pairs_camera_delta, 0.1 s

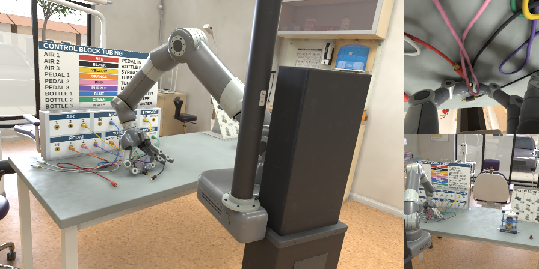R -232 148 1145, 28 96 1, 69 -21 69, 14, tips 0 -20 158, 30 124 158, 0 18 160, -30 122 159. Base. Camera 1283, 10 -97 -24

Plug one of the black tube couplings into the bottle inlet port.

position x=-2 y=+2 z=+4 rotation rx=+0.1 ry=+0.1 rz=+0.0 grip=+1 thumb thumb_x=+0 thumb_y=-1 thumb_z=+0 index index_x=+0 index_y=+1 index_z=-1 middle middle_x=+0 middle_y=+0 middle_z=+0 ring ring_x=+0 ring_y=+3 ring_z=-3 | base forward=+0 left=+0 turn_left=+0.0
